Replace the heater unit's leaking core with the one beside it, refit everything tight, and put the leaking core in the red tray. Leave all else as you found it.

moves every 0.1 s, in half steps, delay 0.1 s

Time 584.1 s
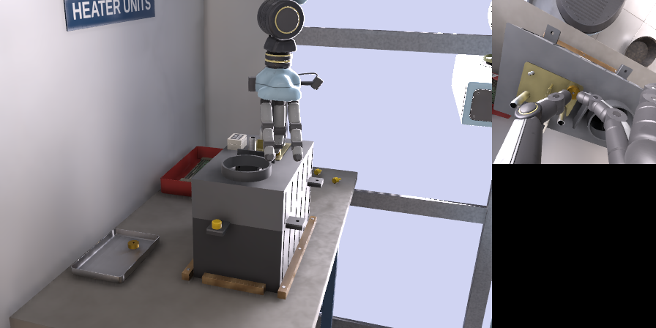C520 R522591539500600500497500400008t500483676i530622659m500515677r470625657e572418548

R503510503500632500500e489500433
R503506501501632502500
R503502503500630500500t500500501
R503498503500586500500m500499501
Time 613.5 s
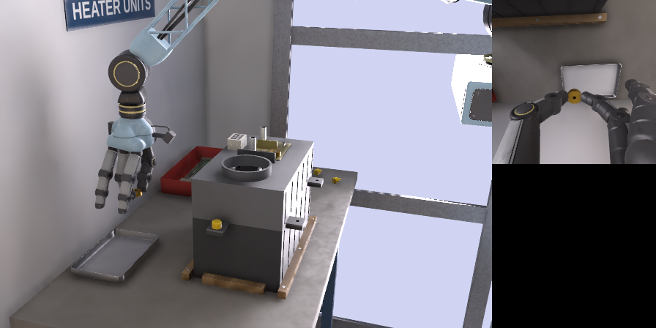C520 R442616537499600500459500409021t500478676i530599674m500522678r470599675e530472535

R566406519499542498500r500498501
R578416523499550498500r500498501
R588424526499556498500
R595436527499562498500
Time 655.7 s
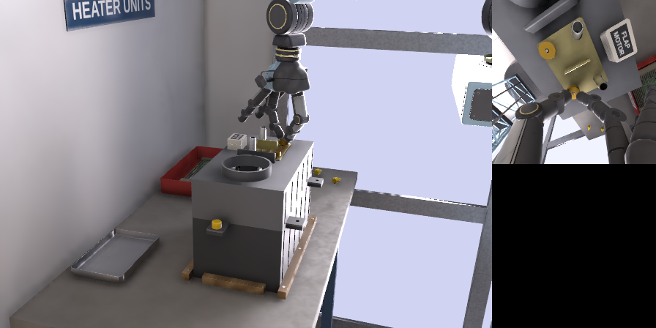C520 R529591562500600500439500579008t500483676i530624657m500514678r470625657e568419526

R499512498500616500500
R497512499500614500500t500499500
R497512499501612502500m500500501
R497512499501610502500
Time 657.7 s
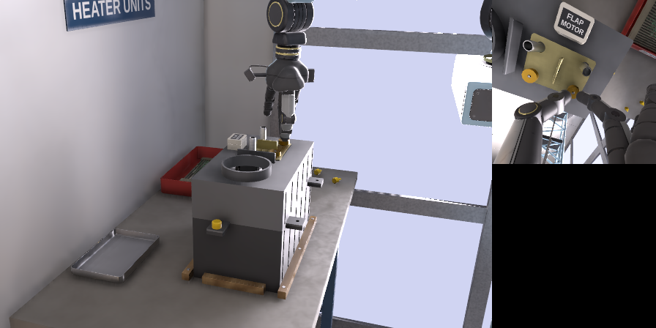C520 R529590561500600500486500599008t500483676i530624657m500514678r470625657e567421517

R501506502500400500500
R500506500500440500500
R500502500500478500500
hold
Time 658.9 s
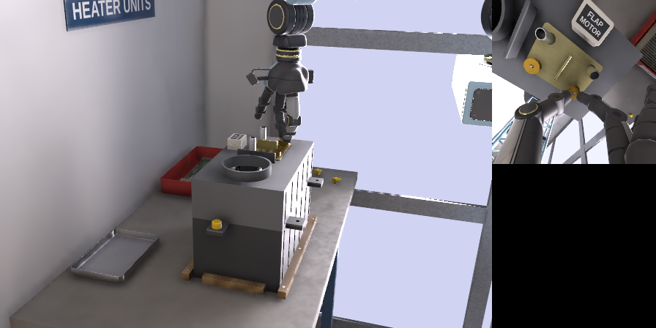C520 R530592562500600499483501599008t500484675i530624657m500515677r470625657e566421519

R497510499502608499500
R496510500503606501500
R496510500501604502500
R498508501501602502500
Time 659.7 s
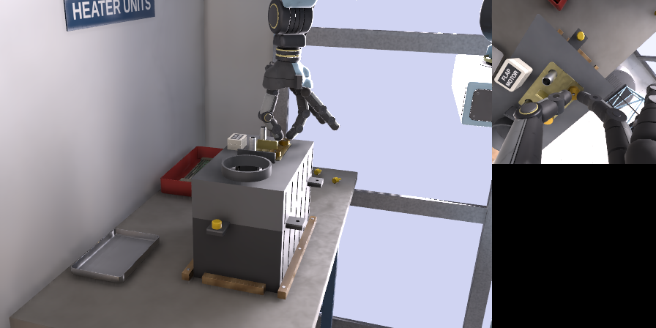C520 R529591562500600500596500529009t500483676i530624657m500515678r470625657e561431497

R500500500500508500500m500498500
hold
hold
R500498500500460500500m500498499
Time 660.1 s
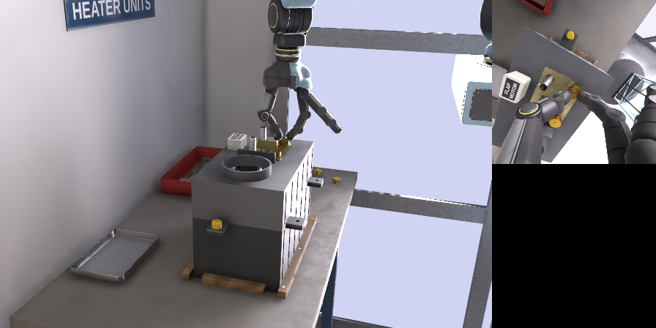C520 R529591561500600500599500514009t500483676i530624657m500515679r470625657e560433494

R501494502500420500500
R500492504500400500500
R500496504500398500500
R500500500500398500500m500500499e513476549
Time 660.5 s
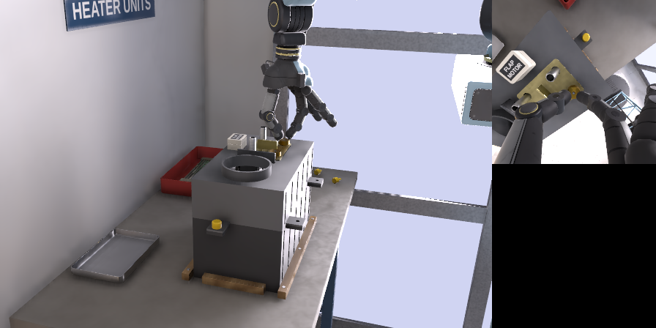C520 R529590562500600500584500555008t500483676i530624657m500514678r470625657e563428501

R500500500500398500500m500501500
R501500502500396500500
R501498502500394500500
R501500502499392498500
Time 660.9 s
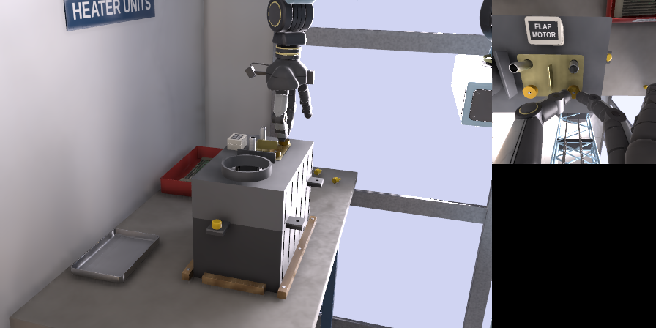C520 R529590562500600500526500597008t500483676i530624657m500514678r470625657e565423511

R500502500499390498500
R500506500500388500500
R500508500500408500500
R501512502500486500500
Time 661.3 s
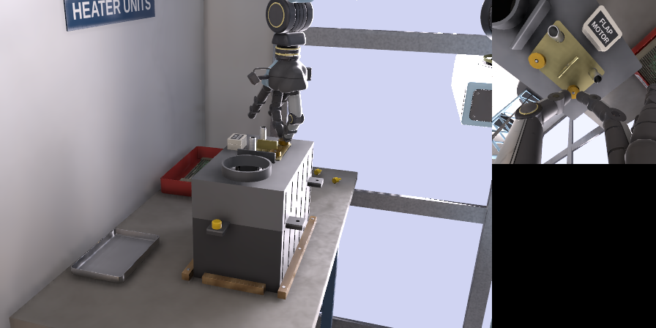C520 R529591562500600500451500587008t500483676i530624657m500514678r470625657e568419523

R499516498500568500500e478520466
R501516497500612500500e473526444
R503514497498618501500m500503502e474528439
R504514499498614501500e477530442
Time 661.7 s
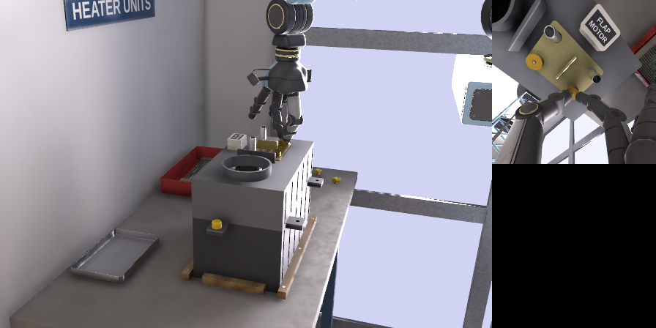C520 R529591562500600501471499596006t500484676i530624657m500513676r470625657e566421520

R503514497500612500500t500499500m500504503e477532442
R503512497499610498500e478532444
R503514497499608498500m500505504e478534444
R504512494498606501500m500506504e481534445
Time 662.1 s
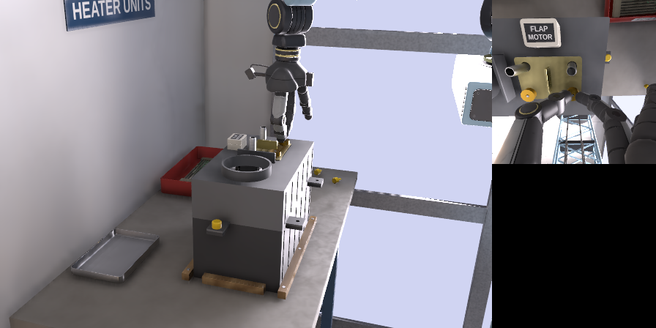C520 R529592562500600501546500589005t500484675i530624657m500512676r470625657e563425509

R503508492498602501500t500499501
R503504492498600501500m500508505
R502500495500590500500m500508505
R502500495500556500500m500509505
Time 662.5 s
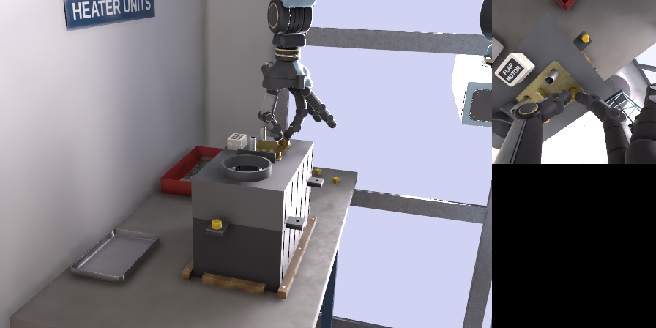C520 R529591562500600500592500539006t500483676i530624657m500512677r470625657e561430498

R500502496500524500500t500501500
Rm500508503
hold
hold
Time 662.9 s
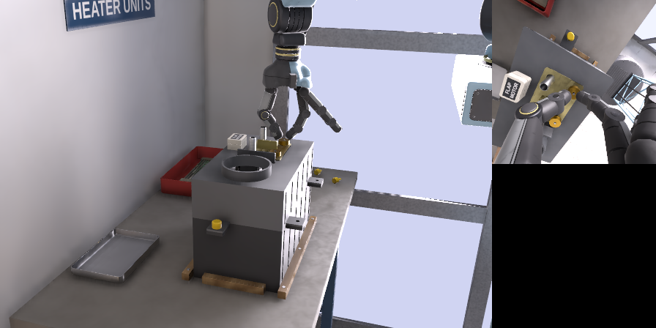C520 R529591562500600500599500515007t500483676i530624657m500514679r470625657e561432494

R500502500498476501500m500508502
R500500500498438501500e507482528
R501496502500410500500
R501496502500400500500m500504501
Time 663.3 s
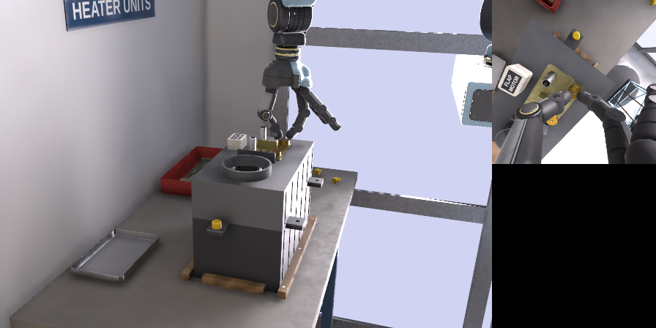C520 R529591561500600500594500533010t500483676i530624657m500517679r470625657e561430497

R500498500500398500500m500496498
R501500502500398500500m500494498
R501500502500398500500m500495498
R500498500500396500500m500497499
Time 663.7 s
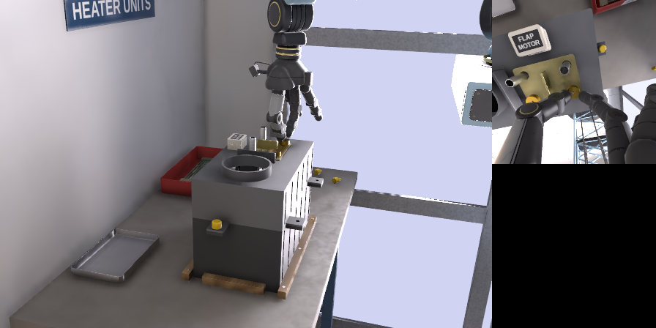C520 R529591562500600500549500587011t500483676i530624657m500517679r470625657e564425508

R500500500499392498500
R498500501499390498500e511484549
R500504500500388500500
R500508500500390500500
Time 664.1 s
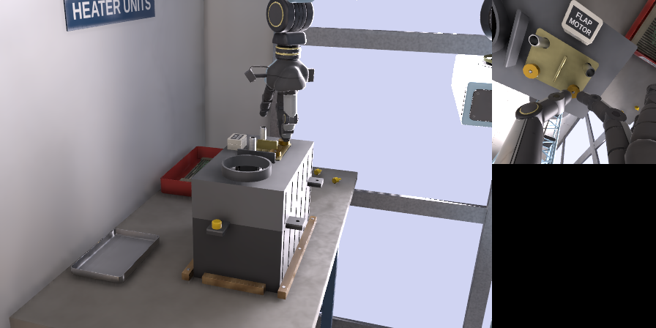C520 R529590562500600500476500597008t500483676i530624657m500515678r470625657e567420519

R503512501500452500500
R500514500500542500500
R500512500500602500500
R499512498500616500500
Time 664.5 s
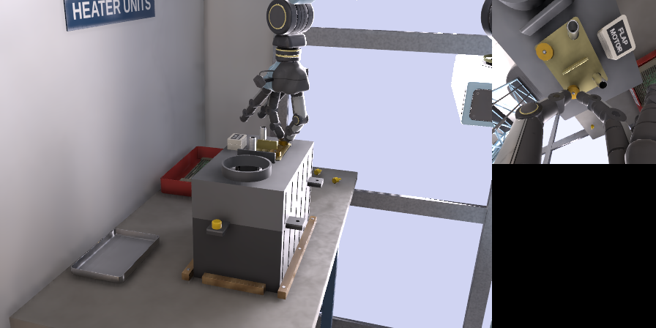C520 R529592562500600500446500584008t500484676i530624657m500515678r470625657e567420524

R500512500500614500500t500499500e476528440
R499512498501612502500e476530439
R497512499501610502500t500497501e478532438
R496510500501608502500e479532442
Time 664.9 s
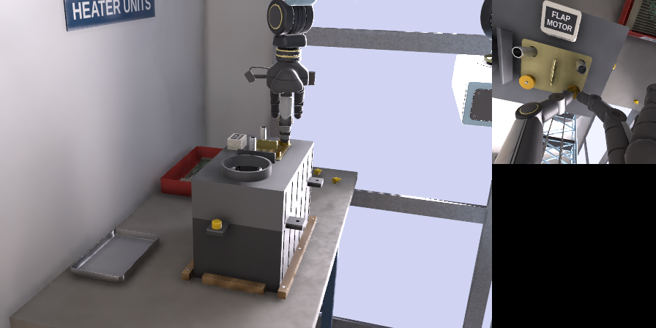C520 R530592562500600500521500598006t500486675i530624657m500515678r470625657e564424513

R497510499500608500500t500496502e480534443
R497508499500606500500t500496502e482534445
R499504496500602500500
R499498496502596499500t500495502
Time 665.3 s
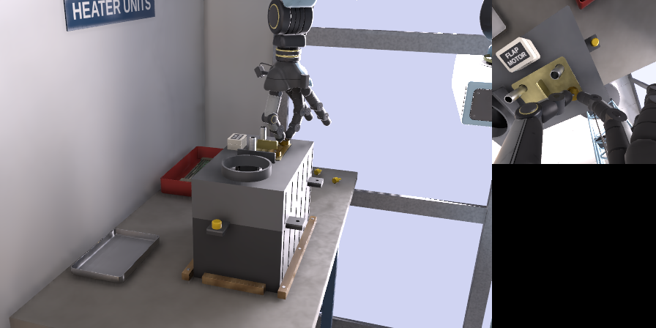C520 R529592562500600499581500559007t500485675i530624657m500515678r470625657e561429502

R497498499502570499500t500495502m500499500
R497498499500536500500
Rt500501500
Rm500498500
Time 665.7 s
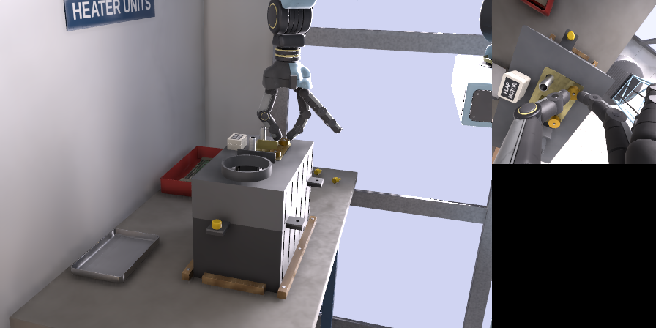C520 R529591561500600500599500515012t500481677i530624657m500515678r470625657e560433494

Rt500503499
R499496498
R500484500
R500466500m500497499
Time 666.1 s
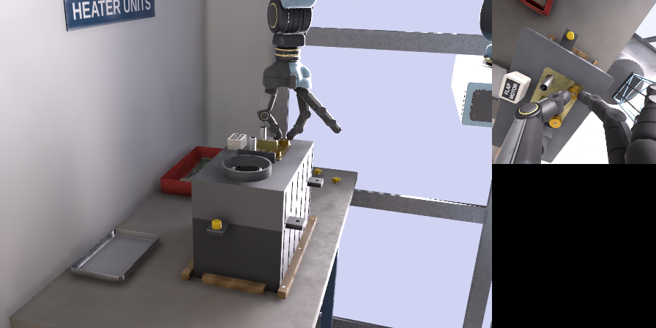C520 R529591561500600500599500514010t500483676i530624657m500516679r470625657e560433494

R500444500m500499499
R502436499
R501442502m500501500
R501462502
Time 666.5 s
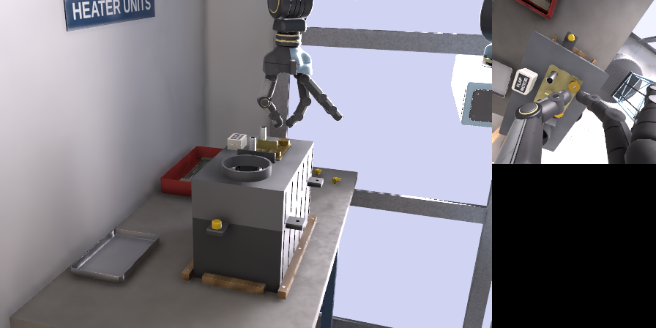C520 R529582561500600500599500514007t500483676i530624657m500514678r470625657e567427493

R501482502
hold
hold
R500500500
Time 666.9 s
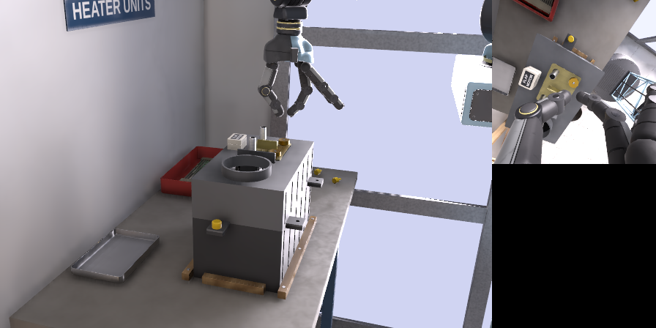C520 R529576561500600500599500514008t500483676i530624657m500514678r470625657e571424492

hold
B495500505
B484500515
B470499530
R505496496 B456498544
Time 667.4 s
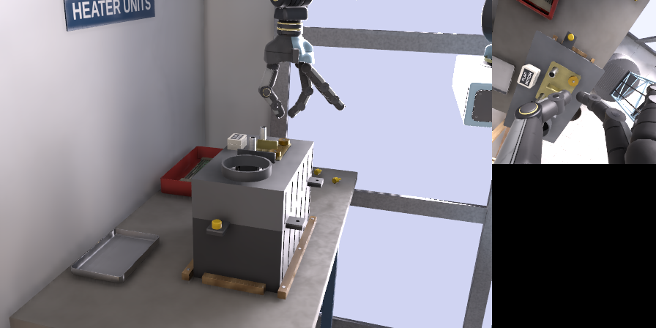C520 R530577559500600499599500516008t500483676i530624657m500514678r470625657e573424490

R502498495 B445497555
B438497560
B435496563
B436496562
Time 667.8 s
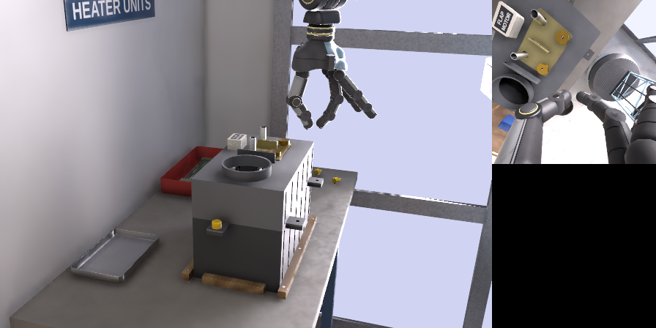C520 R547577534500600500596500530008t500483676i530624657m500514678r470625657e599424472

R500500500 B440497558
B449498548
B460498538
B475499526
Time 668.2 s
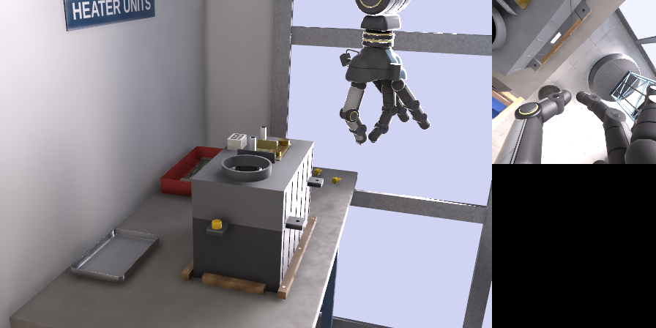C520 R571576510500600500590500545008t500483676i530624657m500514678r470625657e632424457

R496502501 B489499511
R496502506500500500500
hold
hold
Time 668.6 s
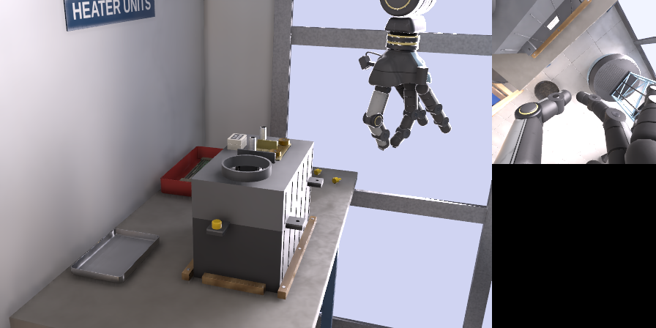C520 R577577505500600500587500549008t500483676i530624657m500514678r470625657e641424454

hold
hold
hold
hold
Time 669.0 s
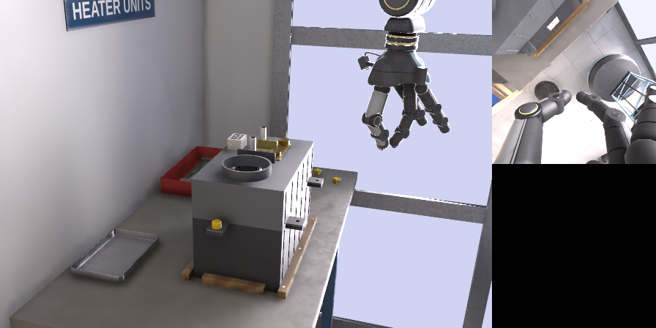C520 R577577505500600500587500549008t500483676i530624657m500514678r470625657e641424454

B500500500
Rt500495502m500505502
Rt500477507m500524506
Rt500450507m500547506
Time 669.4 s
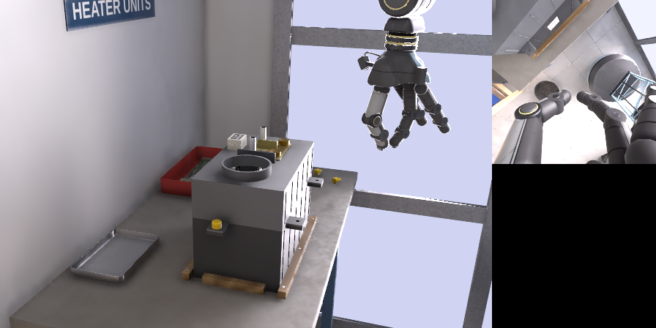C520 R577577505500600500587500549013t500481677i530624657m500517679r470625657e641424454

Rt500439502m500561500
Rt500446494m500550495
Rt500467493m500532493
Rt500482493
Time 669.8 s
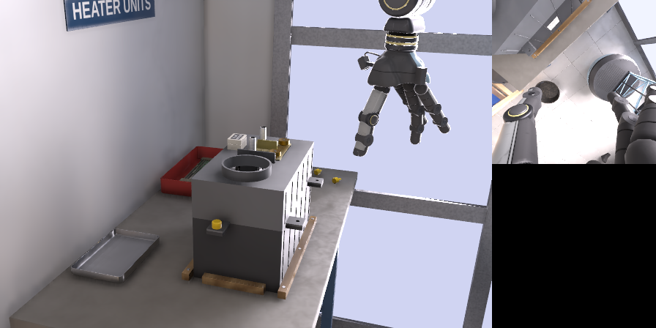C520 R577577505500600500587500549138t500420681i530624657m500581682r470625657e641424454

Rt500490496
Rt500496498
R500498506500498500500t500502499m500497500
R500496515497494499500t500507500m500493500
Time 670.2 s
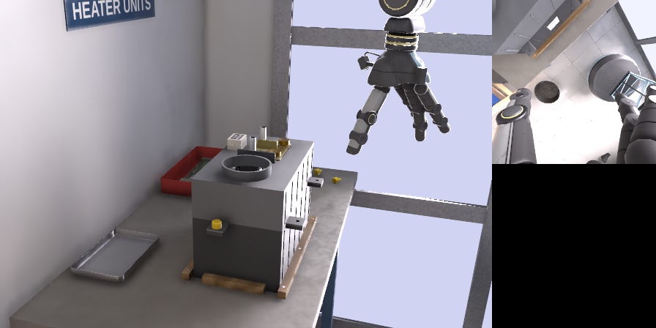C520 R577577505500600500587500549152t500408676i530624657m500590678r470625657e641424454

R498498533494490496500t500509499m500491499
R496504549491486495500t500510499m500490499
R495514562491480493500t500509499m500490499
R496522572490476491500t500508500m500490500
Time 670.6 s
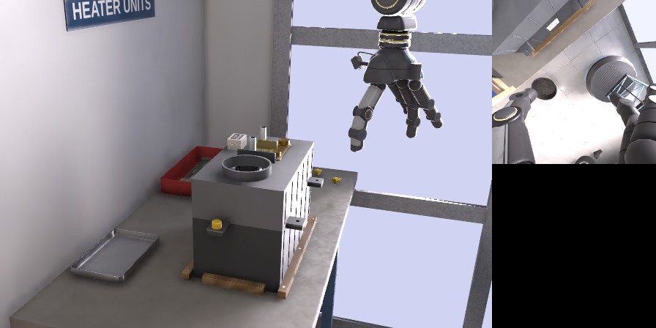C520 R577577512502600496583500556134t500420676i530624657m500577678r470625657e637423460

R497528579489474489500t500506500m500490500
R495532584489474489500t500506500m500490500e421532561
R496534583489474489500t500507499m500489500e420540560
R496534583491472488500t500508499m500489500
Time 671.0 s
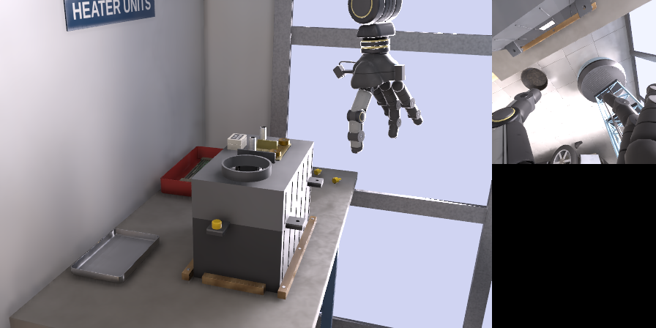C520 R576583527511599490571499570114t500427676i530624657m500565678r470625657e622428473

R496536581491472488500t500508499m500489500
R495536584491474488500t500508500m500489500
R496536581492474486500t500508500m500488497
R496536581493474488500t500509500m500488492
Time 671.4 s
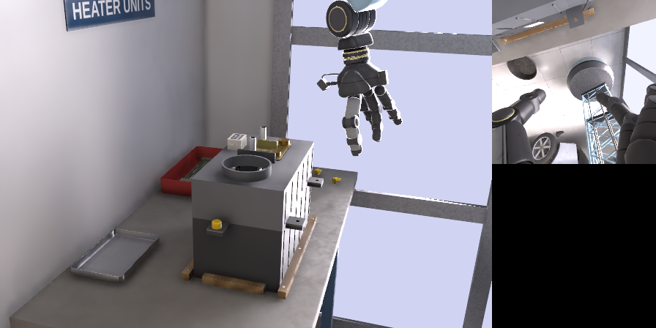C520 R576590544521597486556500583092t500436676i530624657m500551678r470625657e607437486

R495538579495474487500t500510500m500489487
R496538581496474489500t500510500m500490485e447562547
R495538579496472489500t500509499m500491490
R495536579497472488500t500510494m500490495
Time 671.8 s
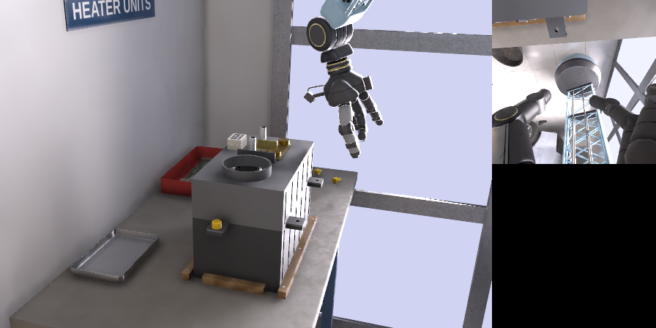C520 R575597560532594487540499592065t500447676i530624657m500535662r470625657e595449497

R494536582498472490500t500511489m500496499
R496536581499474492500t500511485m500496500
R495536579499474492500t500510487m500497500
R495538579501474491500t500509492
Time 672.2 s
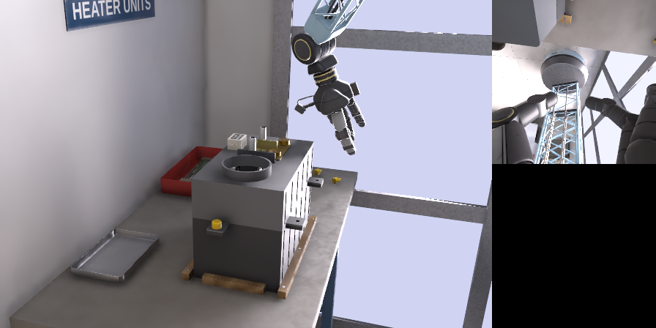C520 R574605576541591492521499598044t500461663i530624657m500529660r470625657e587460507

R495538579502472493500t500508497
R495538579502472493500t500496505m500498500e476556533
R495536579502472495500t500496504i500496503m500495498r500498502e480554531
R495536579502472495500t500497500i500500499m500501500r500500499e483552533
